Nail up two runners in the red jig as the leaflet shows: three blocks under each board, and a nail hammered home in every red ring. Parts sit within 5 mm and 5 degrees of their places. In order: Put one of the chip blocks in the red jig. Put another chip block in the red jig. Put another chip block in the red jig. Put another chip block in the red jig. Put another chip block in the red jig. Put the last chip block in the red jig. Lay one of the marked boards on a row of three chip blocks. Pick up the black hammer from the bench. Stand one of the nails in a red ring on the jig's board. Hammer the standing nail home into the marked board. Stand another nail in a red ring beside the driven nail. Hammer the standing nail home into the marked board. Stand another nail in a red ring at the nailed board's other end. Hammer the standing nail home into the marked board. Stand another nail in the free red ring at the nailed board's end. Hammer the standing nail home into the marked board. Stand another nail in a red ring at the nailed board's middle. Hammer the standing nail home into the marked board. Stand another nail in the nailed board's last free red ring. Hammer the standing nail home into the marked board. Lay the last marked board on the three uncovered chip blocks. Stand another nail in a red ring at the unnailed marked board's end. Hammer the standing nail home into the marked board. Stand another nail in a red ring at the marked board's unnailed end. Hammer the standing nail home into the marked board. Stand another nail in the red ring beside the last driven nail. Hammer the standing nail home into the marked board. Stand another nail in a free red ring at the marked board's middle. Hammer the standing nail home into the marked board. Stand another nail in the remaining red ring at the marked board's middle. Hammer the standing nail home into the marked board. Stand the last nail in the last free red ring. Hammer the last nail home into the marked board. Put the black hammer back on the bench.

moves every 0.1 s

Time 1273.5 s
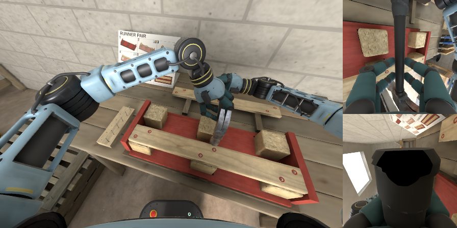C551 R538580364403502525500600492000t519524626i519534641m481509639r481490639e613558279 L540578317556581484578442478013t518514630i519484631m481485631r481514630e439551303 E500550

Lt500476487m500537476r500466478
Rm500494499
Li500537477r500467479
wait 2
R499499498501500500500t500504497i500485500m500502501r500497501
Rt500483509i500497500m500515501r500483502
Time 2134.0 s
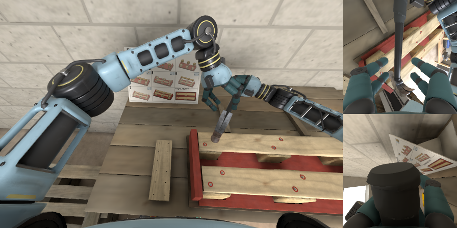C551 R559580369416498555495600496000t519525621i519534638m481511640r481489640e621562266 L544573323549582470570443458044t519530631i519470631m481469631r481531631e452544302 E500550

Rm500492498 L502508496501501499500t500495500i500505500m500505500r500495500
L504513495502501499500t500497500r500497500
L506518494502501499500t500491498i500514497m500514497r500487497
L506520494502501499500t500497499i500503499m500503499r500497499
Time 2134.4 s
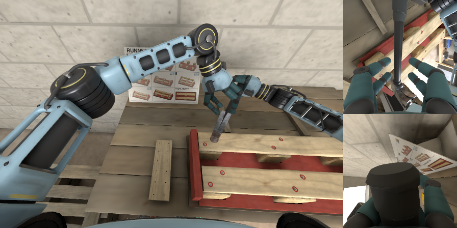C551 R559580369416498555495600496000t519525621i519534638m481510640r481489640e621562266 L546577322550582471569443456032t519524631i519476631m481475631r481524631e452546302 E500550

L504515495502501499500t500501500i500499500m500499500r500501500
hold
Lr500503501
Lm500499501
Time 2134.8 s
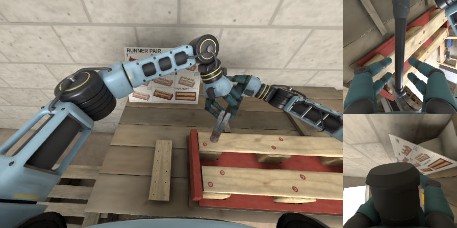C551 R559580369416498555495600496000t519525621i519534638m481510639r481489640e621562266 L547581322550582472569443455033t519525631i519476631m481475631r481525631e452548302 E500550

Rt499510492
hold
L500501498
Rt500509491m500494499 L501503497t500497500i500503500m500504500r500497500
Lt500495500i500504500m500505500r500496500
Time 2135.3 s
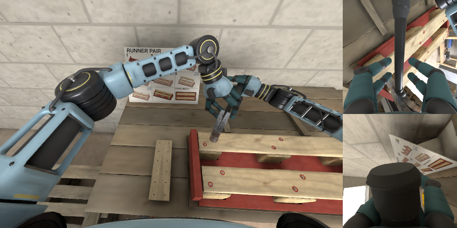C551 R559580369416498555495600496000t518526622i519534638m481511640r481489640e621562266 L548582321550582472569443455032t519524631i519476631m481476631r481525631e452548302 E500550

Lt500495500m500506500r500496500
Rm500493499 Lt500495500i500504500m500505500r500496500
Rm500491498 Lt500495500i500504500m500505500r500496500
Lt500495500i500504500m500505500r500496500
